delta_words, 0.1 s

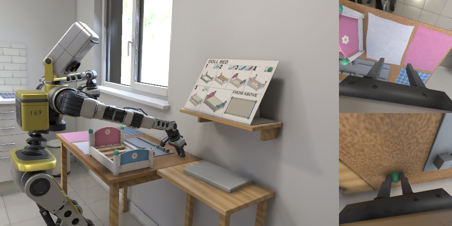R 101 530 1580, 37 88 31, -64 0 77, 25. L -471 306 1746, 7 100 5, -61 0 80, 60. Base. Camera 547, 1 18 98, 100 -6 0

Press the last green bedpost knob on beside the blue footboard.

R left 1 up 9 near 1 close 25 B500500500
